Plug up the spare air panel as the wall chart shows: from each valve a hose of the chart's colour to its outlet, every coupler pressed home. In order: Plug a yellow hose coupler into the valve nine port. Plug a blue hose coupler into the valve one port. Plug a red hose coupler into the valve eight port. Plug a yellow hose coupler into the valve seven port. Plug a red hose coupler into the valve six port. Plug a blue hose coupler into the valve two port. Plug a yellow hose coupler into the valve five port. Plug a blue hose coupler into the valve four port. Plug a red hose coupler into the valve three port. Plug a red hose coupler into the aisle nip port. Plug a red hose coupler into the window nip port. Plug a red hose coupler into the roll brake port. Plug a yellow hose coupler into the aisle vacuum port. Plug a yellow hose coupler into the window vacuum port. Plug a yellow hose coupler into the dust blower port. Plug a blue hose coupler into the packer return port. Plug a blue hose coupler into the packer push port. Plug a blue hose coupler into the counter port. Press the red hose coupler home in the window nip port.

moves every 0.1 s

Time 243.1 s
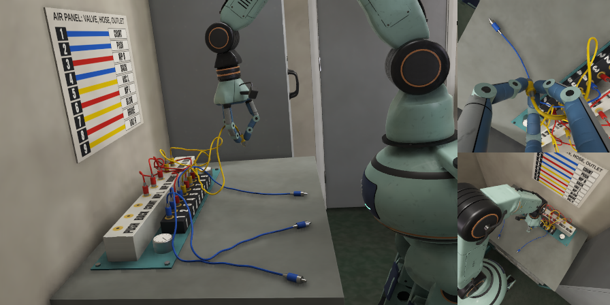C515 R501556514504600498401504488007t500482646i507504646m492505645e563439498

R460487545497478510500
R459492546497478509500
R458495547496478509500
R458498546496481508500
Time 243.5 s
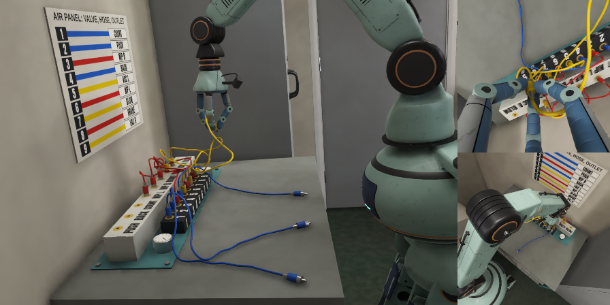C515 R483551534492599491411489455008t500482646i507504646m492505645e556445509

R458501546496484506500i483490489m515492490
R458506546497490504500
R459512545499496502500
R461520542
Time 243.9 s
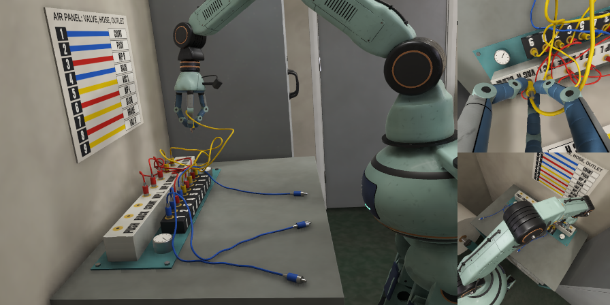C515 R465553555489598485421482442007t500482646i506504646m492505645e543461523

R462528540
R469534532500500501500
R477537524
R486534515
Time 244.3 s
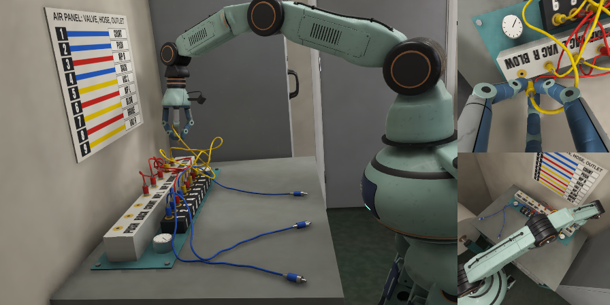C515 R452566570489598485421482441007t500482646i506504646m492505645e531487534

R492528508
R496516503
R498506500
hold
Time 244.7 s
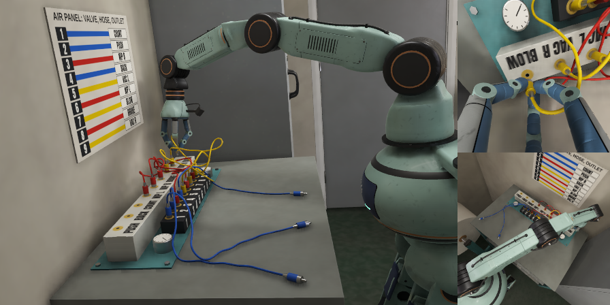C515 R450574573488598485421482442007t500482646i506504646m492505645e529495536

hold
R499505500499501499500
R498509500498501498500
R499508500499500498500
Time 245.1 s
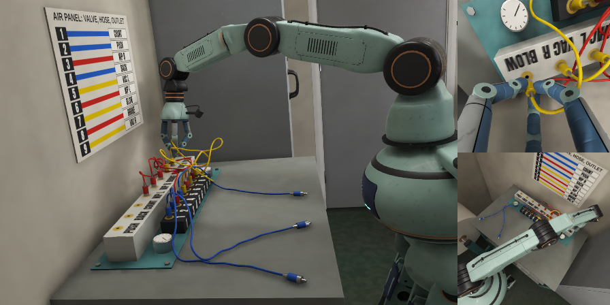C515 R450576572489598484420482442007t500482646i506504646m492505645e529498536

R500505500
R500504500
R500504500
R500503500t500511495i489492492m510492493
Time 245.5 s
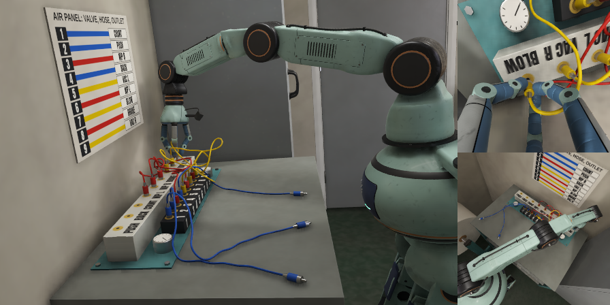C515 R450578572490598484420482442005t500482646i504504645m494506644e528501537

Rt500509496i491494494m508493495
Rt500511495i489493492m510492494
Rt500510496i491494494m508493495
Rt500513494i486491490m513491491
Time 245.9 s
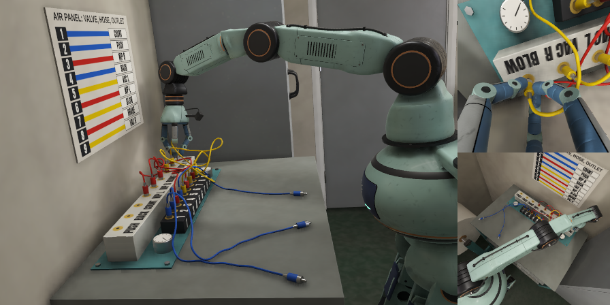C515 R450578572490598484420482442006t500482646i505504645m493506645e528500537

R499505499t500521489i478486482m521486483
R499510499t500525485i473484475m526483477
R499513499t500525485i473484475m526483477
R498515499
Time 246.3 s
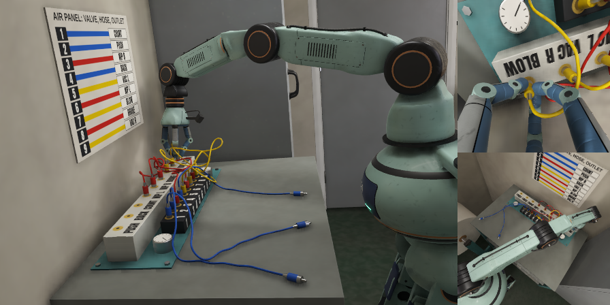C515 R450580572490598484420483442004t500483645i504503644m494506644e528501537

R498513500
R498510500
hold
R498510500499500500500
hold
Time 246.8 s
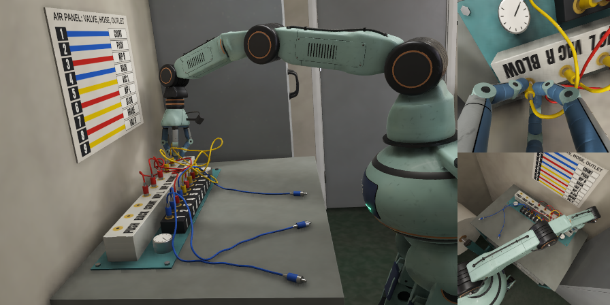C515 R450580572490598484420483442004t500483645i504504644m494506644e528502537

R498508500t500522488i475484478m524483480
R499504500t500514494i486491489m513489490
R499502500t500503500i504501499m497499500
R499501500t500497502i513506502m489503503
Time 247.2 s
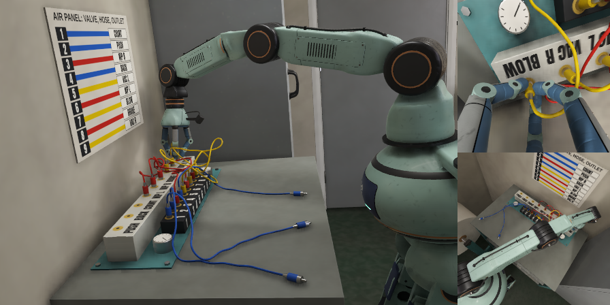C515 R450580572490598484420483442006t500483645i505504645m494507644e528501537

R500499500t500497501i514507502m487504502
R500493501t500497501i513507503m487503503
R500490502t500498500i506503501m494502501
Rm499500500
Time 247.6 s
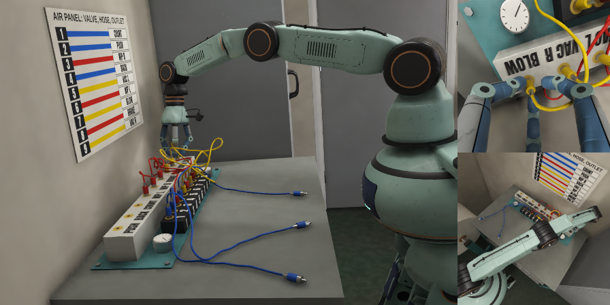C515 R450578573490598484420482442027t500479647i519511647m481510647e528500537

Rt500501500i499500500
R500500500t500501500i499500500
Rm501500500
R501495501
R501485503
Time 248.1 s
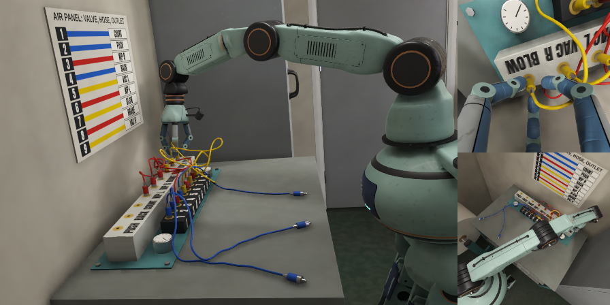C515 R450577573490598484420482442025t500480647i518510647m482510647e528499537

R502473505
R504462507
R506456507
R509454505500502499500
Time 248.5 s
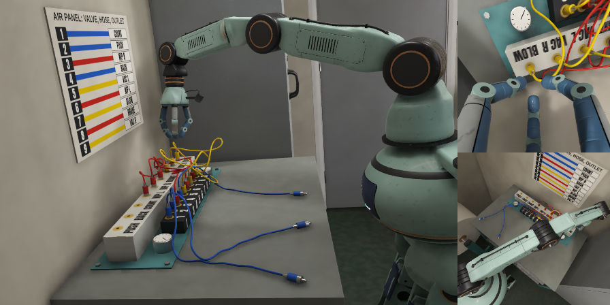C515 R452561575490598484420482442025t500480647i518511647m482510647e531494537

R514463499501504498500
R522480489502505498500
R530497479503507497500
R538506471504511495500
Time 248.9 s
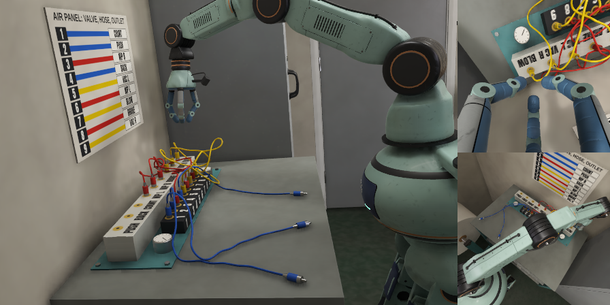C515 R461552571491599487415486449025t500480647i518511647m482510647e538474532

R543510466505516493500
R545513464505518492500
R546515464504517492500
R545516465503517491500
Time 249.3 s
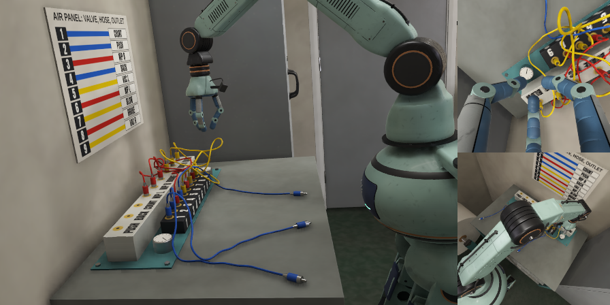C515 R480557555499600495404498472025t500480647i518511647m482510647e547455519

R545517465503518491500
R545519464503518490500
R544520465502518490500
R543522465501518490500
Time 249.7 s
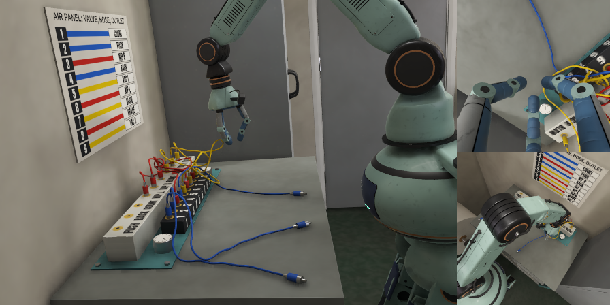C515 R500566539512599498401512499025t500480647i518511647m482510647e553448511

R542523467500518491500
R541525468500517491500
R540527469500515492500
R535527473499511494500
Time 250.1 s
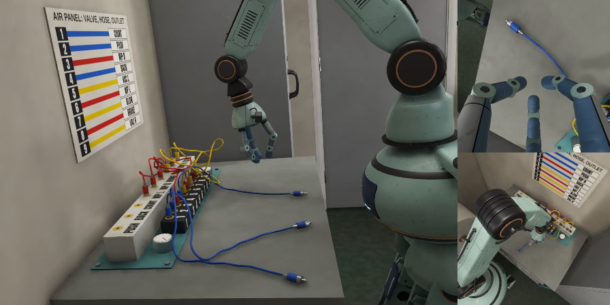C515 R518577524523597494406524524025t500480647i518511647m482510647e552447508

R528524478499506496500
R520520485499503498500
R513514490
R507507495
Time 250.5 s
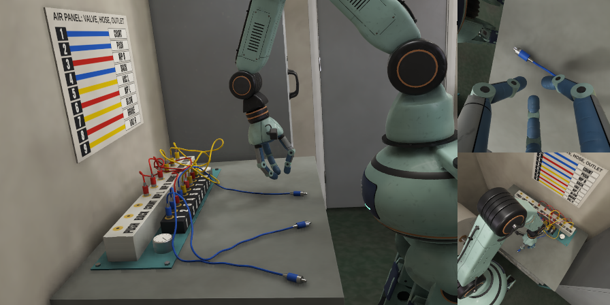C515 R528586517526596492409527530025t500480647i518511647m482510647e549449507

hold
R500500500
hold
R501502499500501499500
R507507494
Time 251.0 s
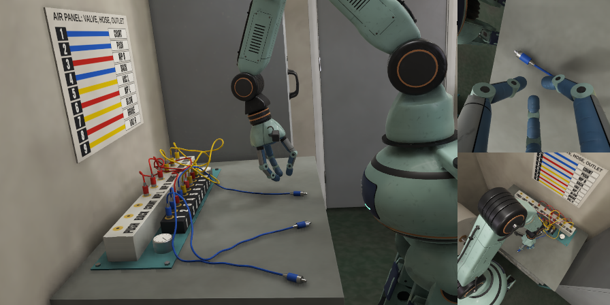C515 R528586516527596491409528530025t500480647i518511647m482510647e549449507

R512511490500501500500
R513513489500502501500
R512513490
R510513492500501500500
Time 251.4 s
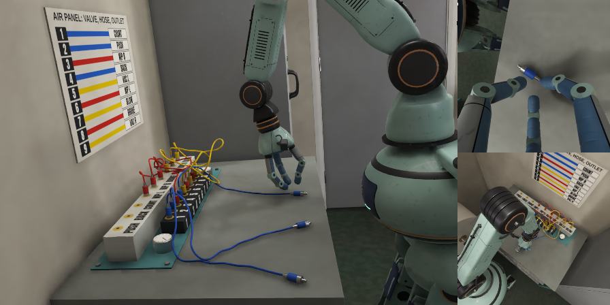C515 R534592511526596491409528532025t500480647i518511647m482510647e547451507

R507511494
R503509497
R502506499
R503504499
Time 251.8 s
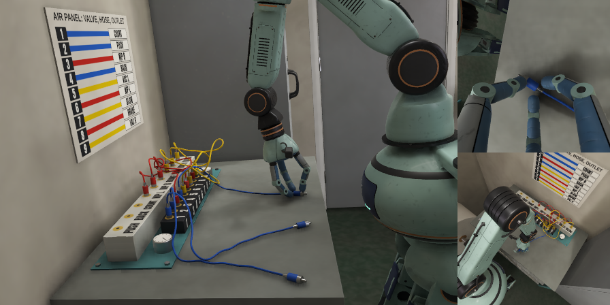C515 R536596510526596491410528533025t500480647i518511647m482510647e544453507

R504502499
R504503498t500499500
R504504498
Rt500498501
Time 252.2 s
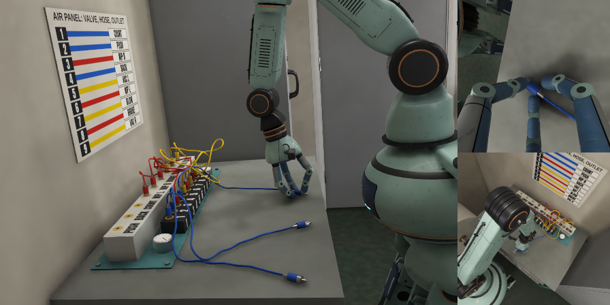C515 R537597509526596491410528533024t500481645i518511647m482510647e544454507

Rt500498502
R500502501
Rt500499501
hold
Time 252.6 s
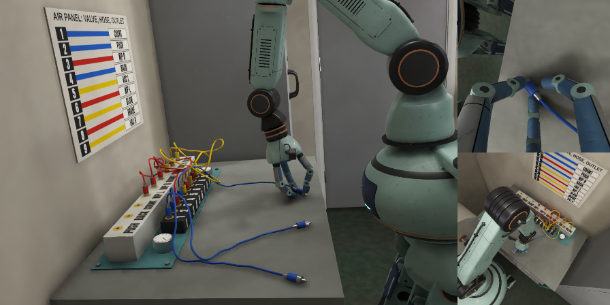C515 R538597509527596491410528533025t500479647i518511647m482510647e544454507

Ri497498500m503498500
Rt500501500i496497500m504498500
Rt500501500i496497500m504498500
Ri495497500m505498500
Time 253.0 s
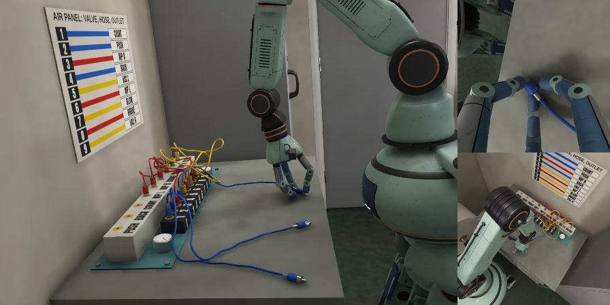C515 R538597509527596491410528533021t500479647i515508647m485509647e544454507

Ri495498500m504498500
Ri495498500m504497500
Ri495497500m502498500
R499499500i497498500m500500499
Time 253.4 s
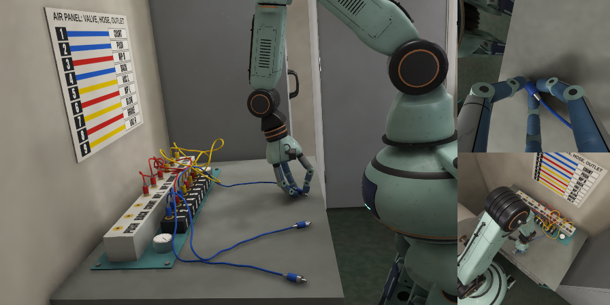C515 R538597509527596491410528533016t500479647i511506647m488507647e544454507

R499496500t500506497i493496495m508495495
R500491500t500507497i492496494m510495494
R500485500t500508497i491495494m511494495
R500480500t500507498
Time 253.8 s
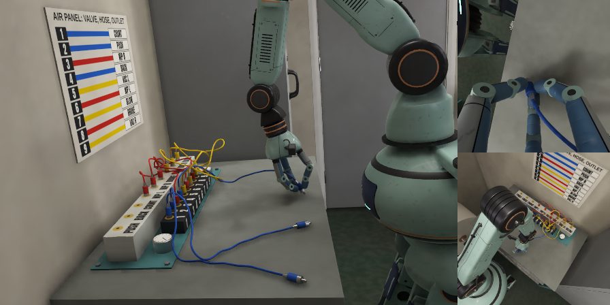C515 R537593509526596491410528533009t500482645i508504645m490506645e547451506

R500477500t500508497i492496496m510494495
R500484500i491495495m511493494
R500494500t500509496i489494494
Rt500510496m512492493
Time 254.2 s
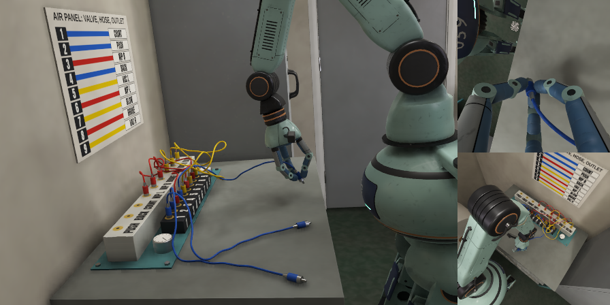C515 R537586509526596491410528533009t500482646i508504645m491506646e553446504

Rt500511495i488494493m513491492
Rt500512495i487493492m514491491
Rt500512494i486493491m515490490
R499498500t500513493i485492490
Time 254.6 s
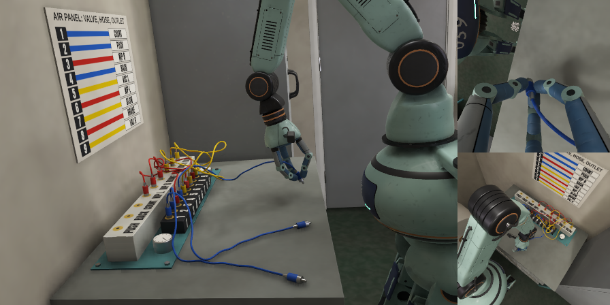C515 R537586509526596491410528533008t500483646i507504645m491506646e552446504

R492489497500501500500t500514493i484491490m516489489
R484480493500502501500t500515493i483491489m517488488
R475473489501506503500t500515492i483490488m518487487
R468468485502511505500t500515493i484491489m517488488
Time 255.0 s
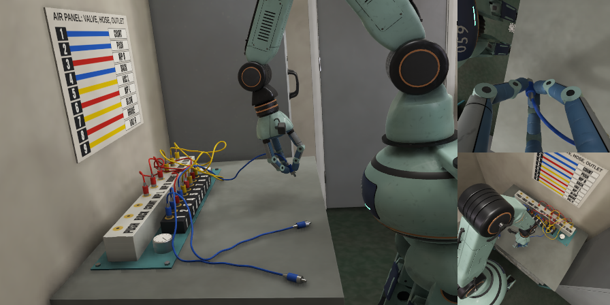C515 R530578506524597490411526537007t500483646i507504645m491505646e557442501

R461467483504517507500t500514493i485491490
R455467480505522509500i486492490m516489489
R452471478505523509500i486492491
R450475477506523509500t500513493m515489489
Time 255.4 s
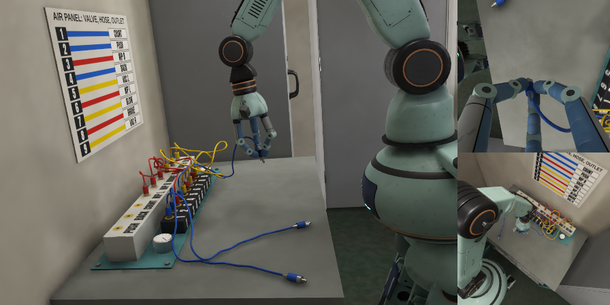C515 R511564498509599493424512564007t500483646i507504645m491505646e563438494

R449480476507523508500
R447483475508524507500i487493492m515489490
R445487474509524507500
R445492474509523507500
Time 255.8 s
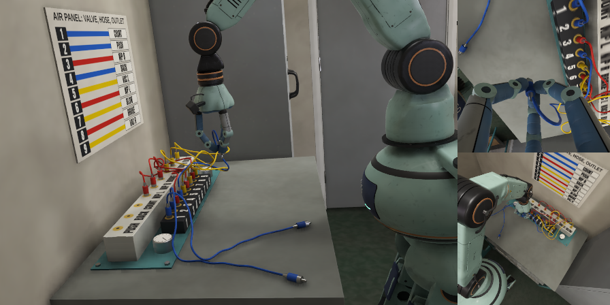C515 R487556488499600504451496587007t500483645i507504645m491505646e557442488

R443495474509522506500
R443498474508519504500
R444503475506513503500
R444509475504507502500t500513494m514488490
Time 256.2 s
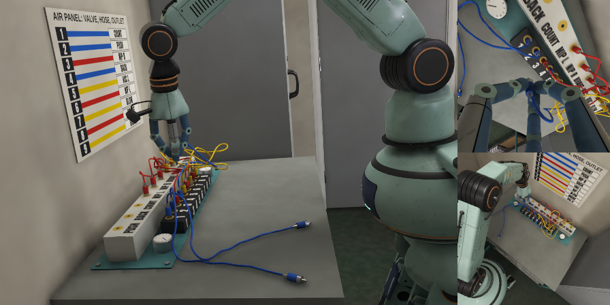C515 R462555478497599517477483596007t500483645i506504645m491505646e540455480

R446516476
R451523478
R460530482500500501500
R471533487
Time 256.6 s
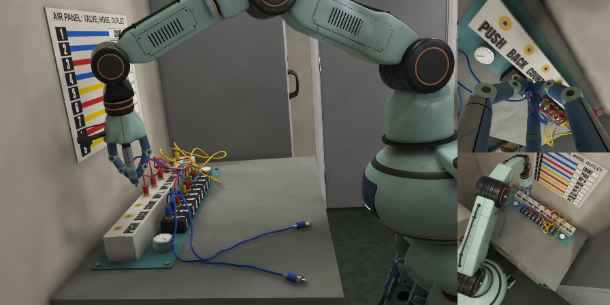C515 R440564469497598519480481596007t500483646i506504645m491505646e524478473

R481531493i489493493
R490524497
R496513499
R499504500
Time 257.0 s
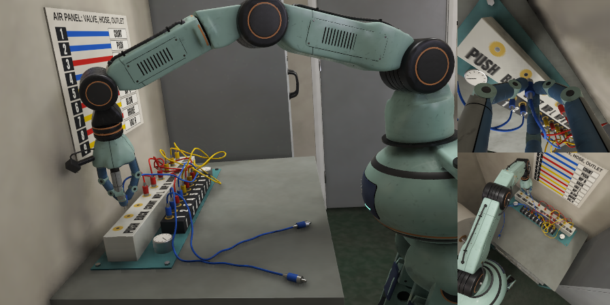C515 R435574467497598519480481596007t500482646i506504645m491505646e519490472

R500501500
hold
hold
Rt500514493i490492493m514488490
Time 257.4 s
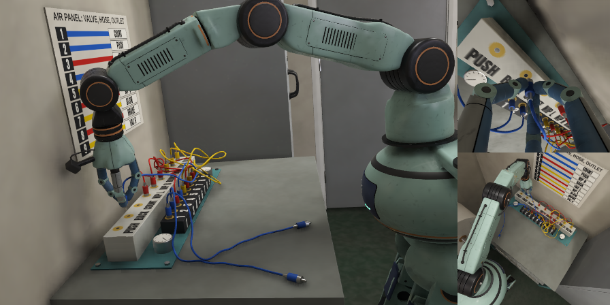C515 R435574467496598519480481596007t500482646i506504645m491505646e519490472

hold
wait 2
R501505501498500496500
R502510501497500493500
R501510501498500495500i491492494m514487490
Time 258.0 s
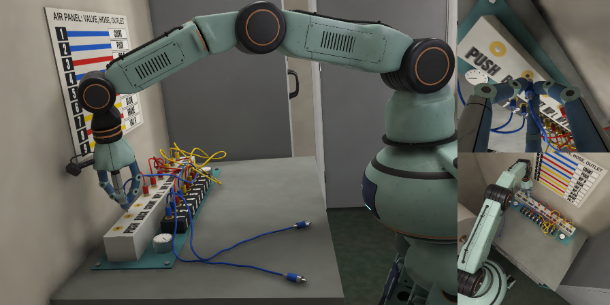C515 R435576467502599516479485596007t500482646i506504645m491505646e517494472

R500506500
R500504500
R500504500
hold
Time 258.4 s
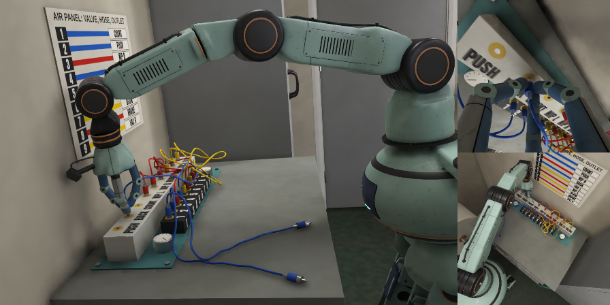C515 R435578467503599515478486597007t500482646i506504645m491505646e516497473

hold
hold
R500506501t499521488i483488487m521483482
R500511501t499526484i478485482m526480476
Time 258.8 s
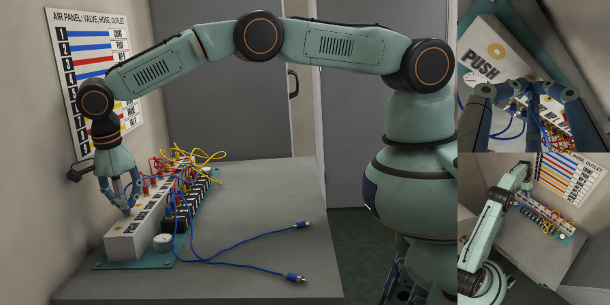C515 R435579467503599515478486597006t500483645i505504645m492505645e516497473

R500514501t499526484
R500516501t499525485m526480476
R500513502t499525485
Rt500523487i475484477m528483476
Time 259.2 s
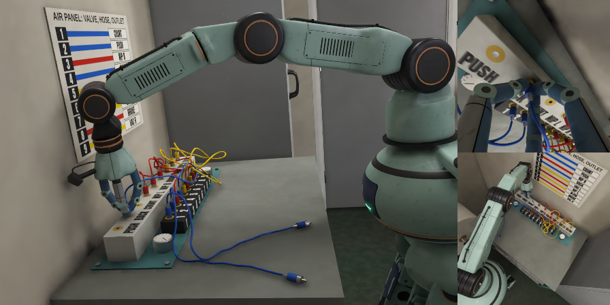C515 R435581467502599515478486597005t500484645i505504644m492505645e516498473

hold
hold
R500505501t500512495i487491491m513489491
R501501500t500499500i501500501m498498501
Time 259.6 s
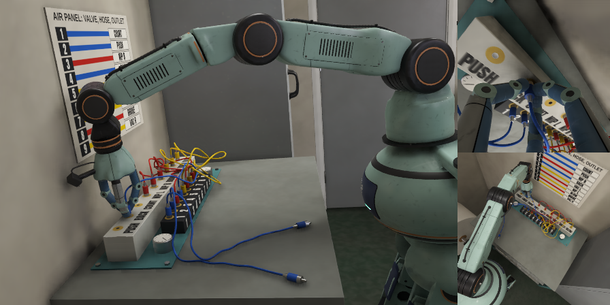C515 R435581467503599515478486597005t500484645i504504643m494507645e516498473

R501500500t500497500i502501501m496499500
R500500500t500496500i503502501m495500500
R500495499i502501500
R500490499
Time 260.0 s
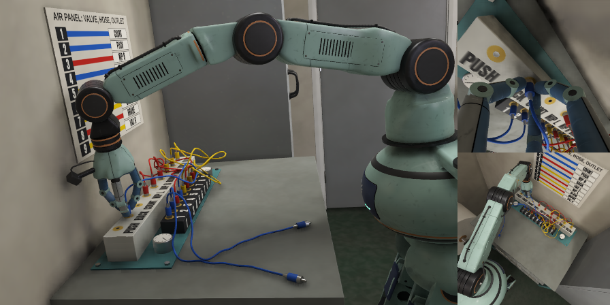C515 R435579466503599515478486597013t500479645i507506645m489508646e516498472

R500492499t500502500
Rt500505500
hold
R500500500
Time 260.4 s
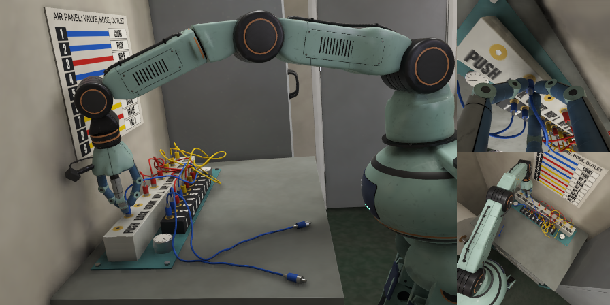C515 R435578466503599515478486597011t500483645i508506645m489508646e516497472

R500498500m500499499
R500488498t500501499
R499477496t500502499
R499465495t500500499i505503501m496502501
